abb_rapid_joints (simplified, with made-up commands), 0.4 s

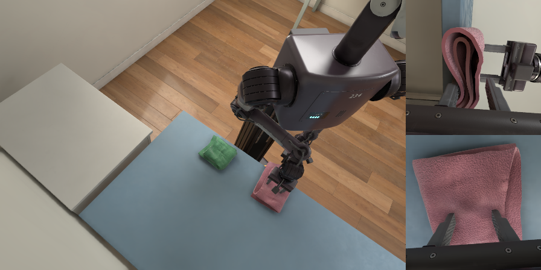R joints -28 -6 -44 99 72 -65 14, 207 -23 807, 0 0 -100, -71 -71 0, 59. L joints -35 21 -41 67 0 62 81, 139 33 804, 71 -71 0, 0 0 100, 40. Torso joints 870. Base. Camera 516 -513 1940, -47 15 -87, 15 98 9
T_ROB_R: MoveAbsJ [-28.0,-6.0,-43.7,99.3,71.6,-65.4,13.7], v10, fine, tool0;
T_ROB_R: g_MoveTo 59.0;
T_ROB_L: MoveAbsJ [-34.8,21.3,-41.2,67.2,-0.5,62.1,80.7], v10, fine, tool0;
T_ROB_L: g_MoveTo 39.8;
Set_torso [869.6];
Set_base [0.0,0.0,0.0];

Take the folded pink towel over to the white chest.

T_ROB_R: MoveAbsJ [-28.2,-6.2,-43.4,99.1,70.9,-65.4,14.1], v10, fine, tool0;
T_ROB_L: MoveAbsJ [-33.2,20.1,-41.6,63.8,-0.8,63.6,80.6], v40, fine, tool0;
T_ROB_L: g_MoveTo 19.8;
